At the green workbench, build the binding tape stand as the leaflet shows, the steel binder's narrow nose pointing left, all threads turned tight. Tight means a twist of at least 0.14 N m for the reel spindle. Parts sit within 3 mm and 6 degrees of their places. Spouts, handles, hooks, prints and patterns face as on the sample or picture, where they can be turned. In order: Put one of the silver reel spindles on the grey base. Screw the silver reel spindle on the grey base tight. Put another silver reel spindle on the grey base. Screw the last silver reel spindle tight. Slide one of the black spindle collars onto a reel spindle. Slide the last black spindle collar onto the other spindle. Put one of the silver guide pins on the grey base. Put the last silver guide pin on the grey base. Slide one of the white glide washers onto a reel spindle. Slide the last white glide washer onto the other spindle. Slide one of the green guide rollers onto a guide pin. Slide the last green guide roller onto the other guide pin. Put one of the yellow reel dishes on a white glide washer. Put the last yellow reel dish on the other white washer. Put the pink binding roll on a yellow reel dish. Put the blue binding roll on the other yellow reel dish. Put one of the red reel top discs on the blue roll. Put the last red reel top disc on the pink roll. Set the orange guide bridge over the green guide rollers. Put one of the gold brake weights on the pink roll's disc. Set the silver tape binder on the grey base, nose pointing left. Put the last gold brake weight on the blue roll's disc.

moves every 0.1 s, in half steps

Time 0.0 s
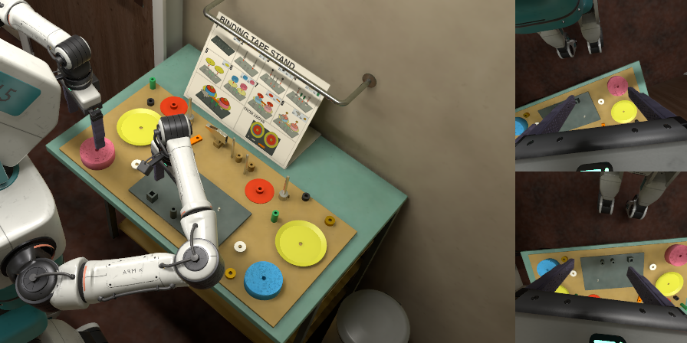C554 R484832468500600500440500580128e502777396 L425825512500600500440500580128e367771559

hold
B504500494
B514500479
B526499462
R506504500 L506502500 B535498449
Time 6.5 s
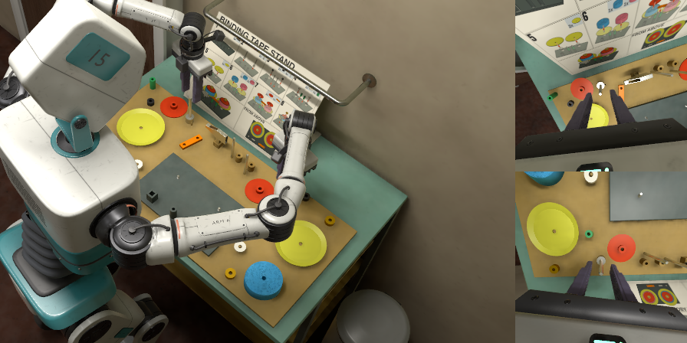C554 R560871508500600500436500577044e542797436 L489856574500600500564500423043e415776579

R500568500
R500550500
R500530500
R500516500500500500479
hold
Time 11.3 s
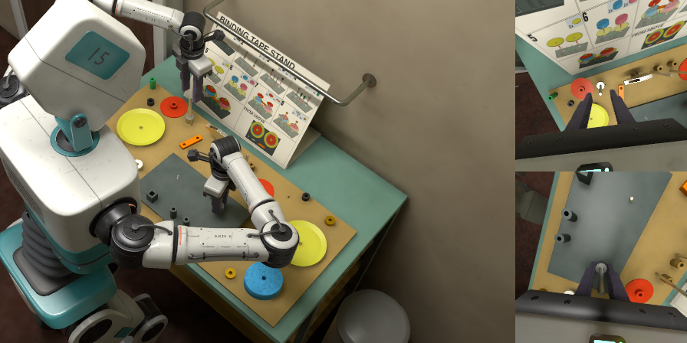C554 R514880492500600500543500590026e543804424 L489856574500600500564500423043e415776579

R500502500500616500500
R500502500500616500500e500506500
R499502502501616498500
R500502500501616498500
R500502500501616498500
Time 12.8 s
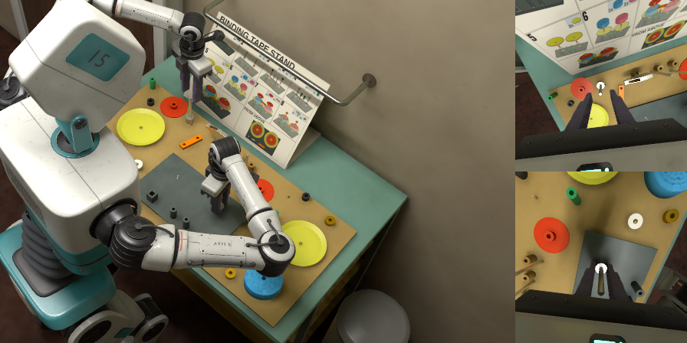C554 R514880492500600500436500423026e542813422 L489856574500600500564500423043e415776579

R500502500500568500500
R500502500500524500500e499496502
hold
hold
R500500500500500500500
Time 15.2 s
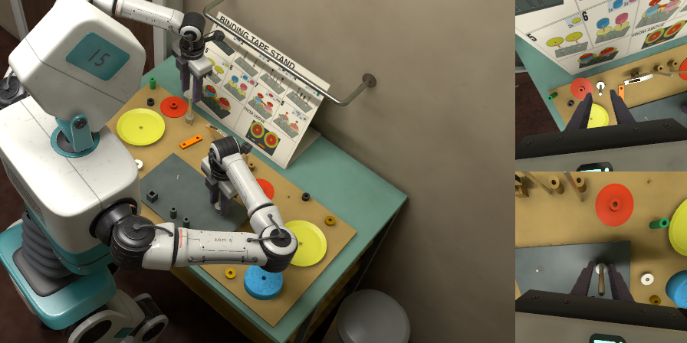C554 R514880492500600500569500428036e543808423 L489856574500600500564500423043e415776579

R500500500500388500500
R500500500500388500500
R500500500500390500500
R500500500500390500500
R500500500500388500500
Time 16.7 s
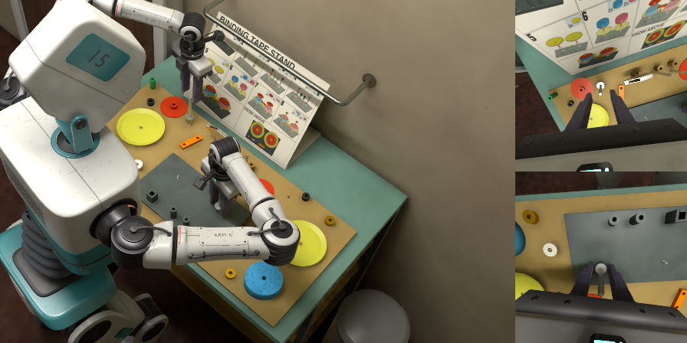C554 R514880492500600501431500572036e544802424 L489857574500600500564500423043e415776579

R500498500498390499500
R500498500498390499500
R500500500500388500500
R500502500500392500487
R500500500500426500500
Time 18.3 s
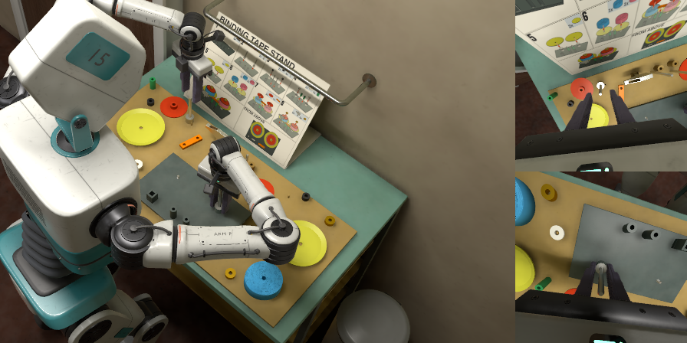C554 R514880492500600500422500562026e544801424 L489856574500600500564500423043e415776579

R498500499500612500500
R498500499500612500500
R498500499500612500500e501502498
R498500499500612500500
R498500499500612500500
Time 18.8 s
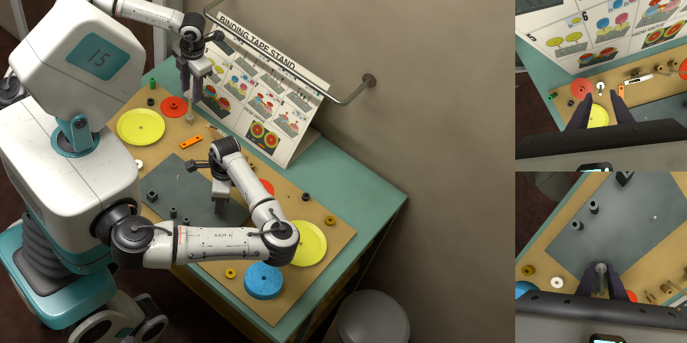C554 R514880492500600500516500599026e544803424 L489856574500600500564500423043e415776579

R500500500502612501500
R500500500500612500500
R499500502500612500500
R499500502500612500500
R499500502501610498500e501504498
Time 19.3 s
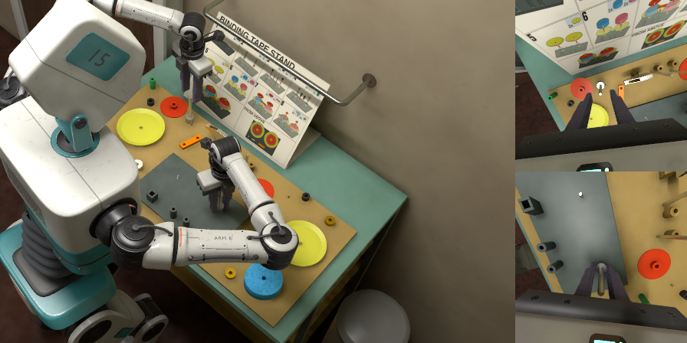C554 R514880492500600500594500535026e543806423 L489856574500600500564500423043e415776579

R500500500501610498500
R500500500501612498500
R500500500501612498500
R499500502501612498500
R500500500501612498500e498508499
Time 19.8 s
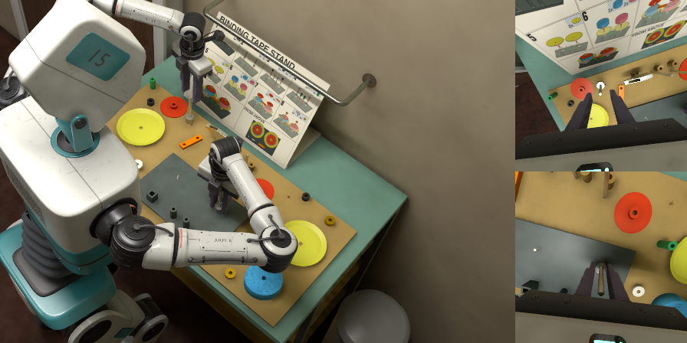C554 R514880492500600500577500436026e543809423 L489856574500600500564500423043e415776579

R500500500500612500500
R500500500500612500500
R500500500500612500500
R500500500500612500500e500504500
R500500500500612500500
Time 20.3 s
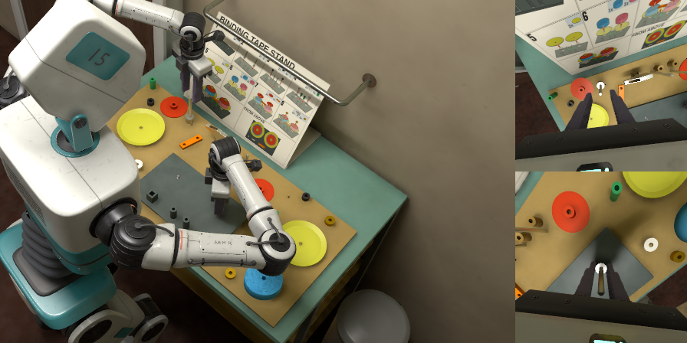C554 R514880492500600500493500400026e542811422 L489856574500600500564500423043e415776579

R500500500500612500500
R500500500500608500500
R500500500500574500500
R500500500500530500500
hold
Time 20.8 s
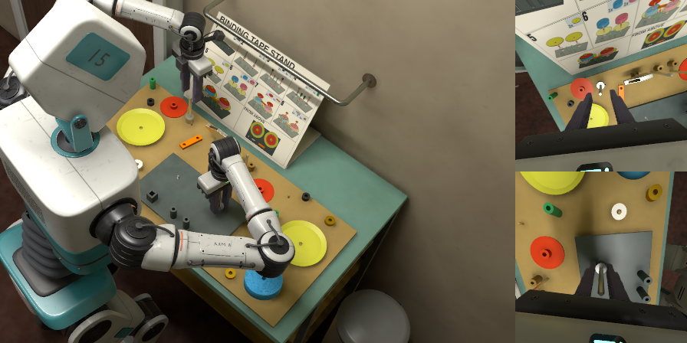C554 R514880492500600500420500440026e542814422 L489856574500600500564500423043e415776579

hold
R500500500500500500510
hold
hold
hold
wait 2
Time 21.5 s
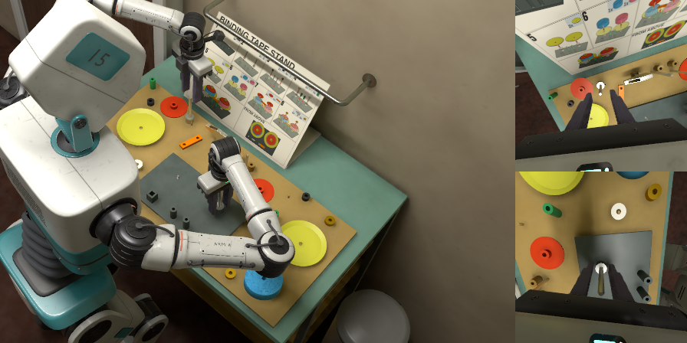C554 R514880492500600500420500440036e542814422 L489856574500600500564500423043e415776579

R500500500500482500500
R500500500500440500500
R500500500500404500500
R500500500500390500500
R500500500500388500500e503482503
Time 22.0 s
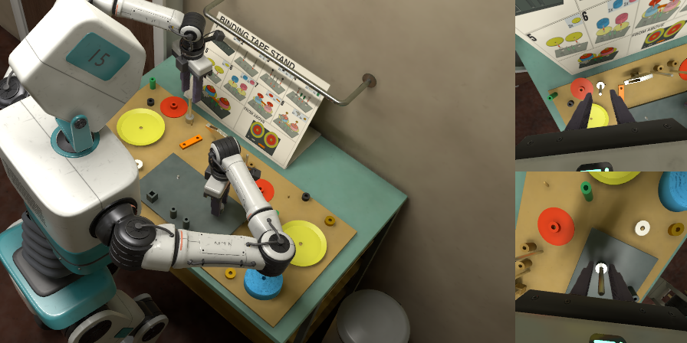C554 R514880492500600500469500405036e542813423 L489856574500600500564500423043e415776579

R500500500500388500500
R500500500500388500500
R500500500500388500500
R500500500500388500500
R500500500500388500500
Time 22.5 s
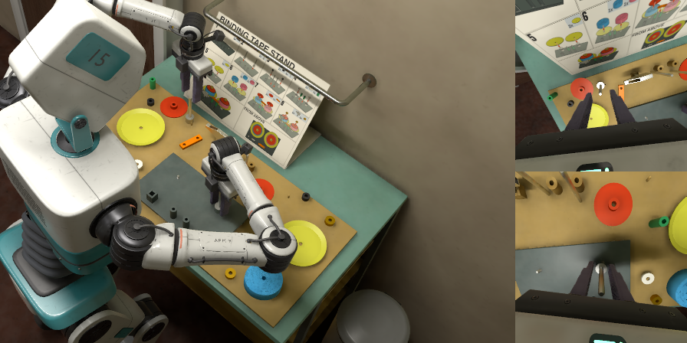C554 R514880492500600500568500426036e543809423 L489856574500600500564500423043e415776579

R500500500500388500500
R500500500500390500500e502486501
R500500500500390500500
R500500500500388500500
R500500500500388500500
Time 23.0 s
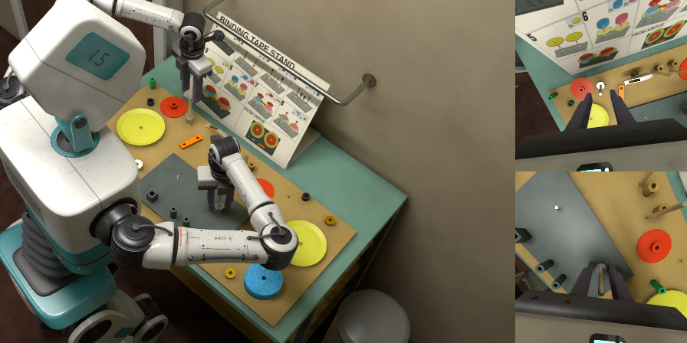C554 R514880492500600500598500522036e543806423 L489856574500600500564500423043e415776579

R500500500500388500500
R500500500500388500500
R500500500500388500500e501486503
R500500500498388499500
R500498500498388499500
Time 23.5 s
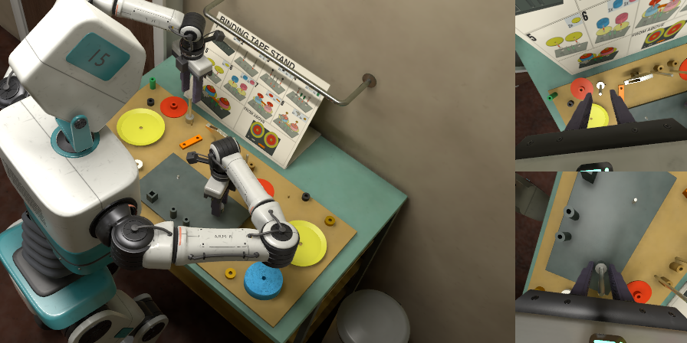C554 R514880492501600500529500596036e544803424 L489856574500600500564500423043e415776579

R500500500499388502500
R500500500499390502500
R500500500500390500500
R500500500500388500500e501486503
R500500500500388500500
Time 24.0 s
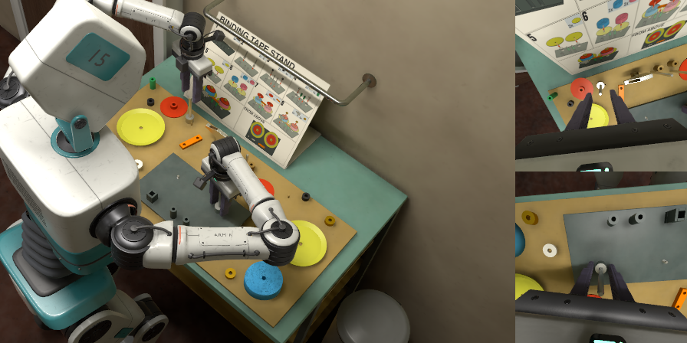C554 R513880492500600500439500580036e544801424 L489856574500600500564500423043e415776579

R500500500500388500500
R500500500500388500500
R500500500500388500500
R500500500500406500487
R500500500500448500500
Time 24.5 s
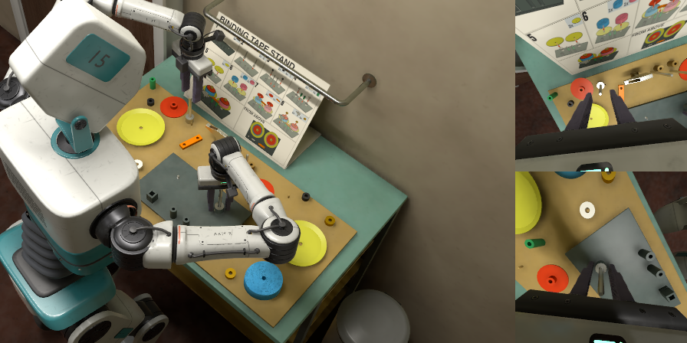C554 R513880492499600500402499481036e544800424 L489856574500600500564500423043e415777579

hold
hold
R500500500501500498495
hold
R500500500500506500500
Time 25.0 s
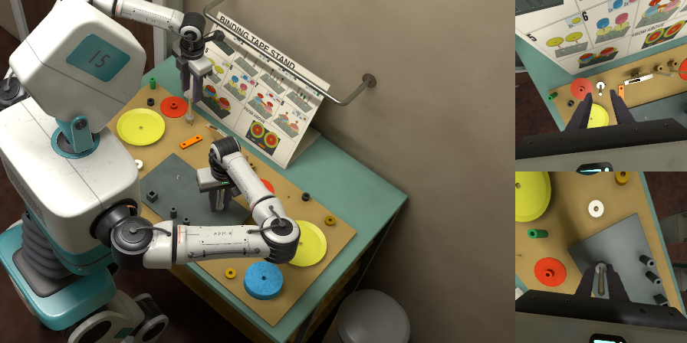C554 R514880492500600500403500474026e544800424 L489856574500600500564500423043e415777579

R500500500500522500500
R500500500500534500500
R500500500500536500500e500496500
R500500500500536500500
R500500500500538500500
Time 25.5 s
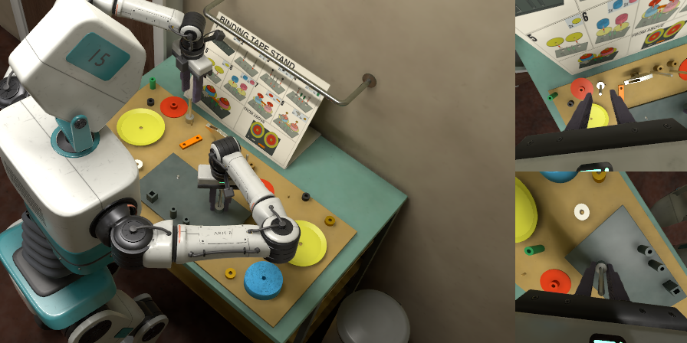C554 R514880492500600500400500502026e544800424 L489856574500600500564500423043e415776579

R500500500500550500500
R500500500500576500500
R500500500500600500500
R498500499500610500500
R498500499500612500500e500502500
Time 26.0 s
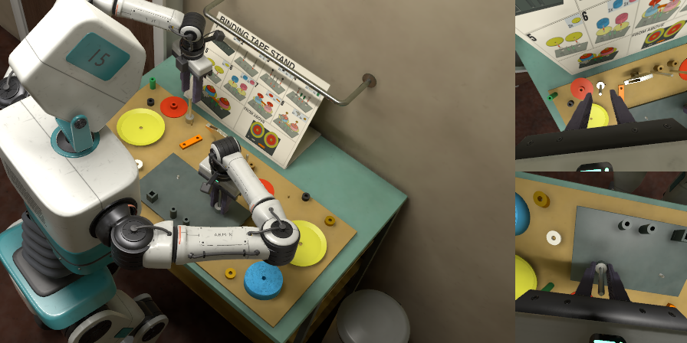C554 R514880492500600500422500562026e544802424 L489856574500600500564500423043e415776579

R498500499500612500500
R498500499500612500500
R498500499500612500500
R498500499500612500500
R498500499500612500500
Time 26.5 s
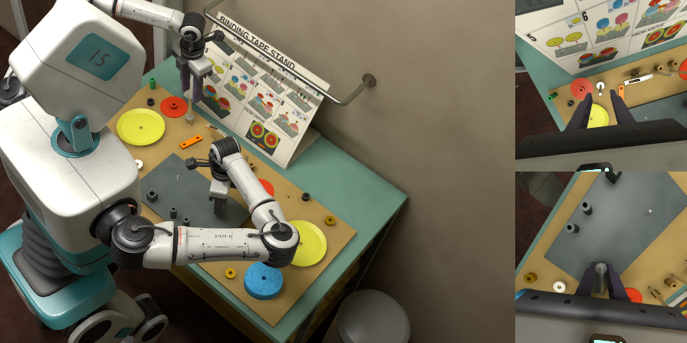C554 R514880492500600500526500597026e543804423 L489856574500600500564500423043e415776579

R498500499500612500500
R497500501500610500500e499504502
R499500502500610500500
R499500502500612500500
R499500502500612500500
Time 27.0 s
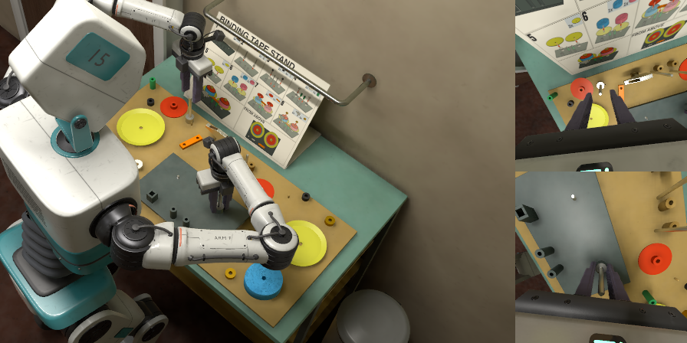C554 R514880492500600500597500526026e543806423 L489856574500600500564500423043e415776579

R499500502500612500500
R499500502500612500500
R499500502500612500500e500502500
R499500502500612500500
R500500500500612500500
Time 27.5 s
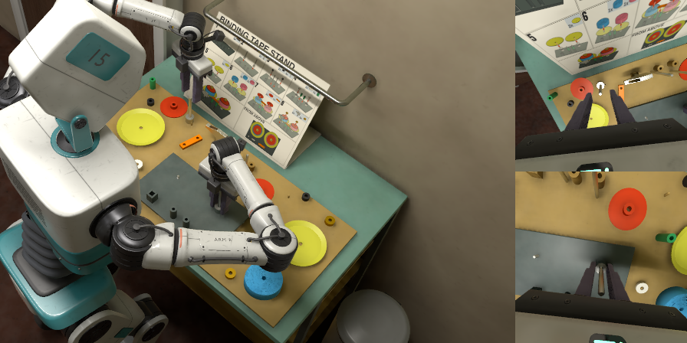C554 R514881492500600500570500429026e543808423 L489856574500600500564500423043e415776579

R500500500500612500500
R500500500500612500500
R500500500500612500500
R500500500500612500500
R500500500500612500500
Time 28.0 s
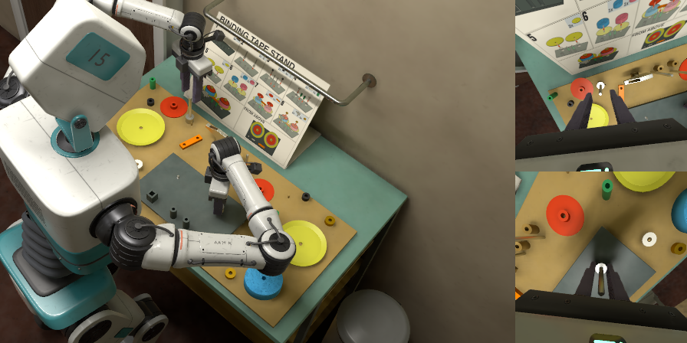C554 R513881492500600500483500402026e542812422 L489856574500600500564500423043e415776579

R500500500500612500500e498508499
R500500500500594500500
R500500500500552500500
hold
hold
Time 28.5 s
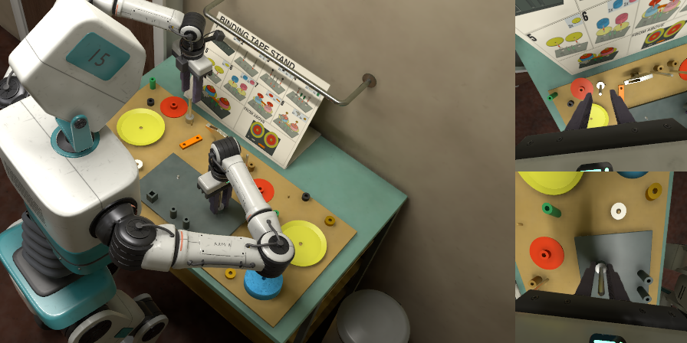C554 R514881492500600500420500440026e542814422 L489856574500600500564500423043e415776579

R500500500500500500510
hold
hold
hold
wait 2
R500500500500496500500
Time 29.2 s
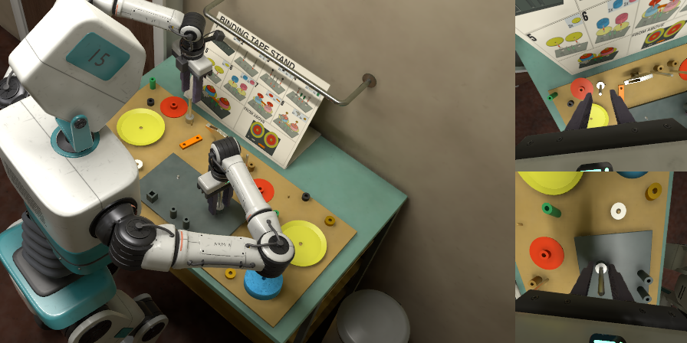C554 R514881492500600500420500440036e542814422 L489856574500600500564500423043e415776579

R500500500500462500500
R500500500500418500500
R500500500500394500500
R500500500500388500500
R500500500500388500500e504482501
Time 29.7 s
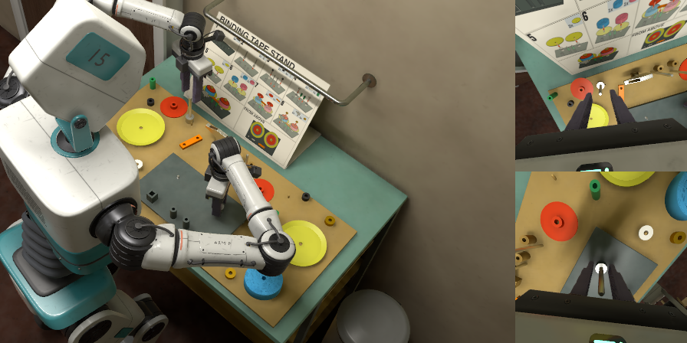C554 R514881492500600500479500402036e542812423 L489856574500600500564500423043e415776579

R500500500500388500500
R500500500500388500500
R500500500500388500500
R500500500500388500500
R500500500500388500500
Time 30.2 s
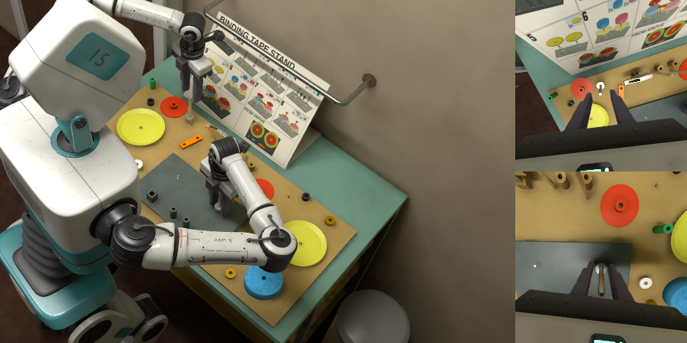C554 R514881492500600500575500434036e543809423 L489856574500600500564500423043e415776579

R500500500500390500500
R500500500500390500500e502486501
R500500500500388500500
R500500500499388502500
R500500500499388502500
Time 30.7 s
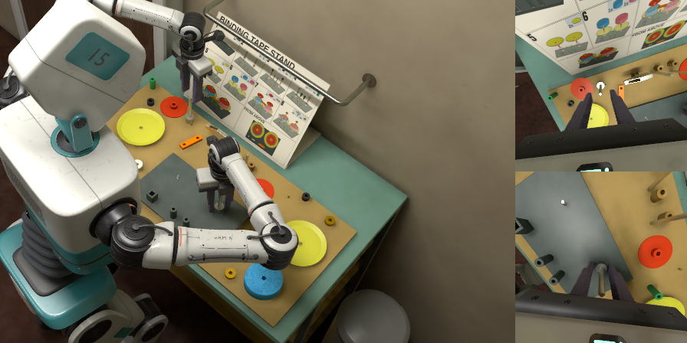C554 R513881492500600500595500532036e543806424 L489856574500600500564500423043e415776579

R500500500500388500500
R500500500500388500500
R500500500500388500500e501486503
R500500500500388500500
R500498500500388500500
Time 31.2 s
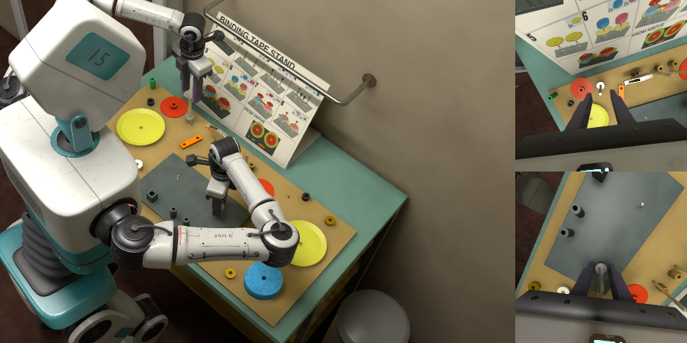C554 R514881492500600500519500598036e543803424 L489856574500600500564500423043e415776579

R500500500500388500500
R500500500500388500500
R500500500500390500500
R500500500500390500500
R500500500498388499500e501488504
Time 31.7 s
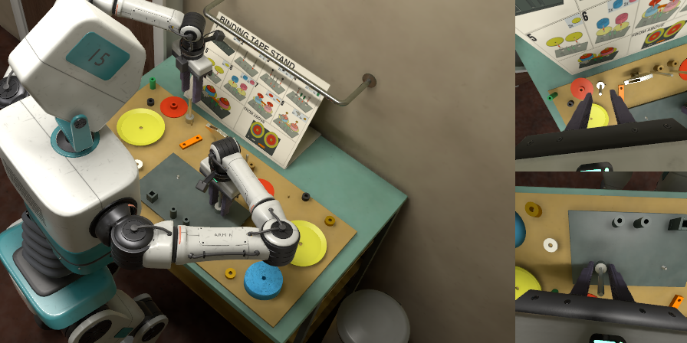C554 R513881492500600501424499565036e544802424 L489856574500600500564500423043e415776579

R500500500498388499500
R500500500500388500500
R501500498500392500487
R501500498500426500500
R500500500500470500500
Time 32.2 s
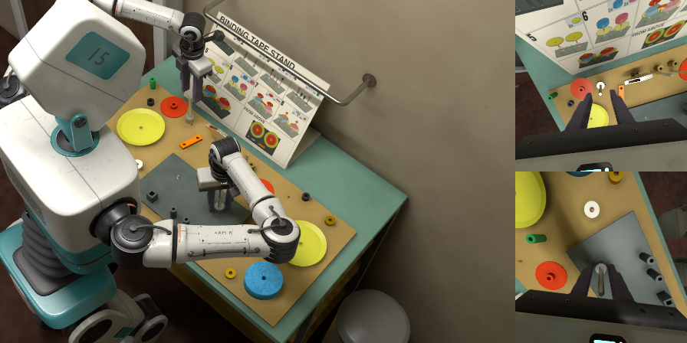C554 R514881492500600500403500477036e544800424 L489856574500600500564500423043e415776579

hold
R500500500500502500500
R499500502500538500500
R499500502500582500495e499502502
R500500500500606500500
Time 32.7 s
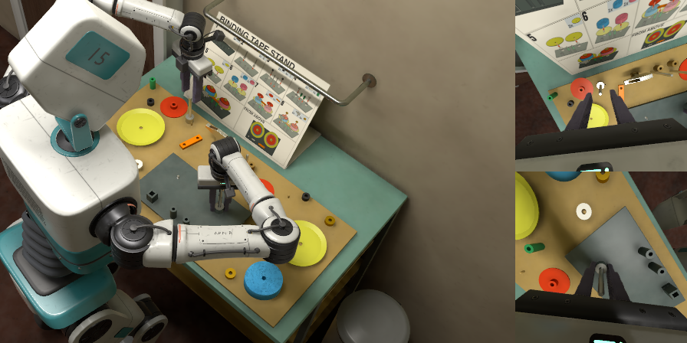C554 R514881492500600500400500504026e544800424 L489856574500600500564500423043e415776579

R500500500500612500500
R500500500500612500500
R500500500500612500500e500504500
R500500500500612500500
R500500500500612500500
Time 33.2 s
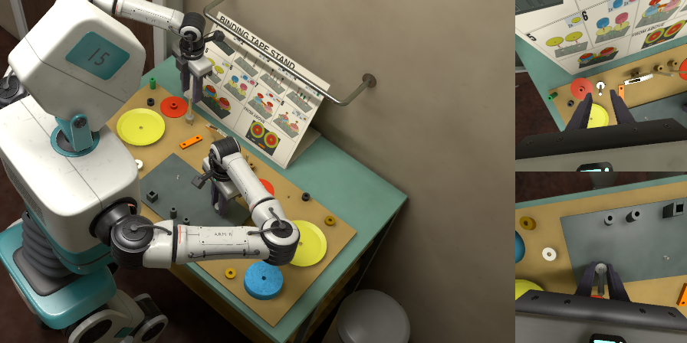C554 R514881492500600500454500589026e544802424 L489856574500600500564500423043e415776579

R500500500500612500500
R500500500500612500500
R500500500500612500500e500502500
R500500500500612500500
R500500500500612500500
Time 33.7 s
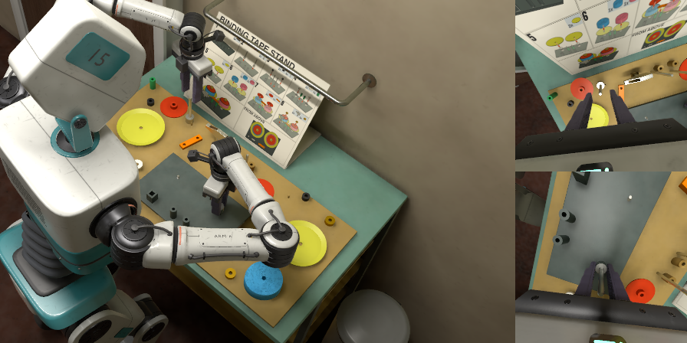C554 R514881492500600500555500584026e543804424 L489856574500600500564500423043e415776579

R500500500500612500500
R500500500500612500500
R500500500500612500500
R500500500500612500500
R500500500500612500500e500502500
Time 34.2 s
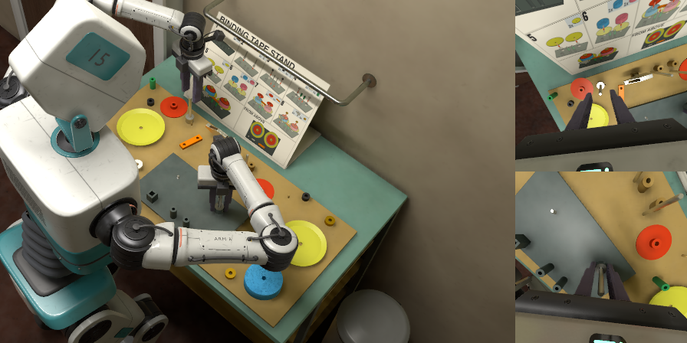C554 R514881492500600500600500494026e543807423 L489856574500600500564500423043e415776579

R500500500500612500500
R500500500500610500500
R500500500500610500500
R498500499500612500500
R498500499500612500500
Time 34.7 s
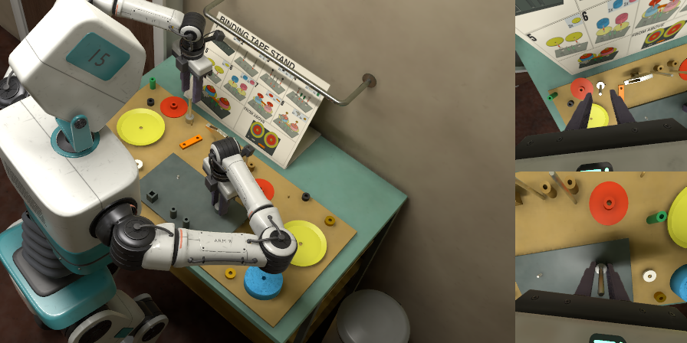C554 R514881492500600500544500410026e543810423 L489856574500600500564500423043e415776579

R498500499500612500500
R498500499500612500500
R498500499500612500500e497508501
R498500499500612500500
R500500500500482500500
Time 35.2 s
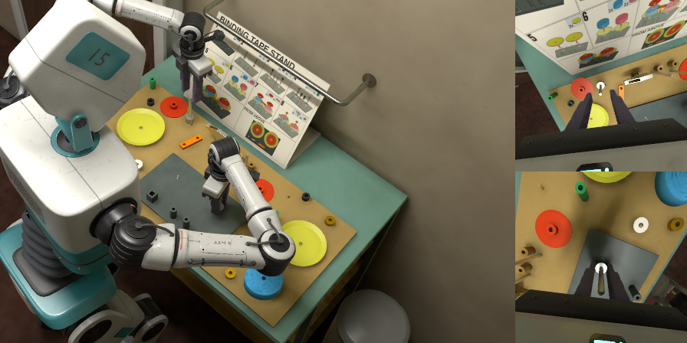C554 R513881492500600500454500411027e542813423 L489856574500600500564500423043e415776579

hold
hold
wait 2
R500500500500500500510
hold
hold
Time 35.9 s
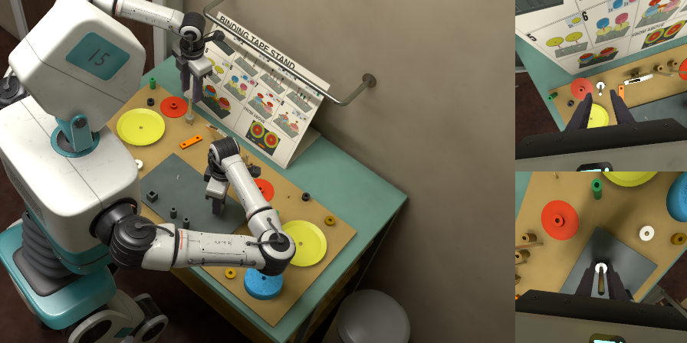C554 R513881492500600500471500404026e542812423 L489856574500600500564500423043e415776579

hold
hold
hold
R500500500500494500500
R502500501500462500500
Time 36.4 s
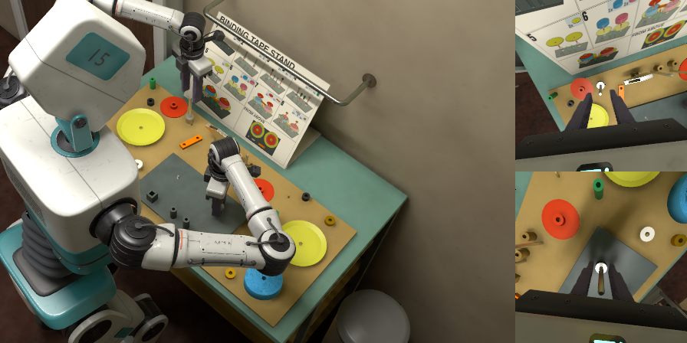C554 R513881492500600500476500403036e542812423 L489856574500600500564500423043e415776579

R503500499500428500500
R503500499500412500500
R500500500500416500487
R500500500500448500500
hold
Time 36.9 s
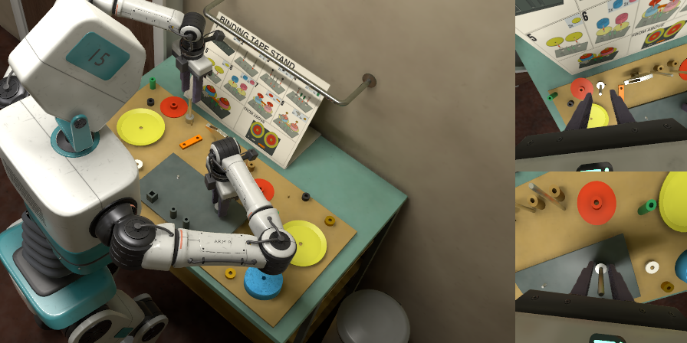C554 R514881492500600500538500407036e543811423 L489856574500600500564500423043e415776579

R500500500500498500500
hold
hold
R500500500500508500500
R500500500500548500495
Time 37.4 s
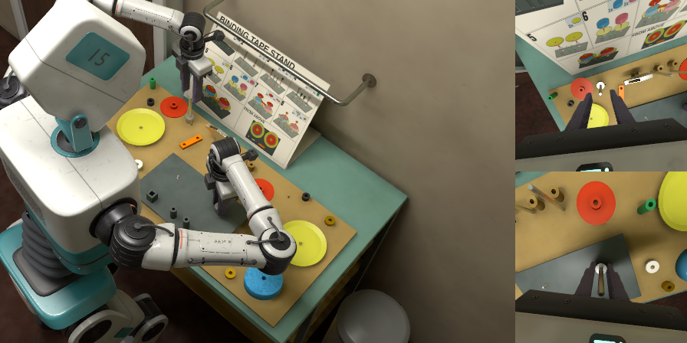C554 R514881492500600500532500405026e543811423 L489856574500600500564500423043e415776579

R500500500500592500500
R500500500500612500500
R500500500500616500500e498510499
R500500500502618501500
R500500500502610501506
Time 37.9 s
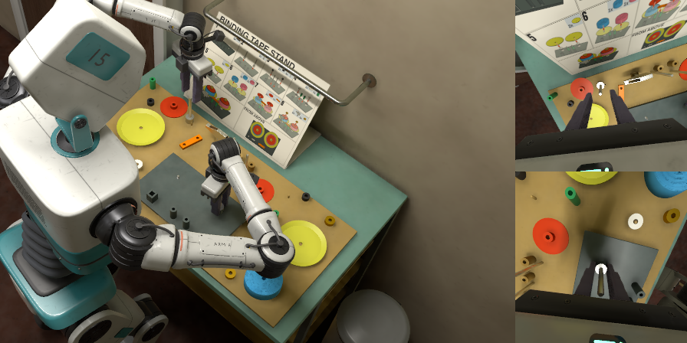C554 R514881492500600501436501423027e542814422 L489856574500600500564500423043e415776579

R499500502500572500504
hold
R500500500500508500500
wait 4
R503500499500504500513
hold
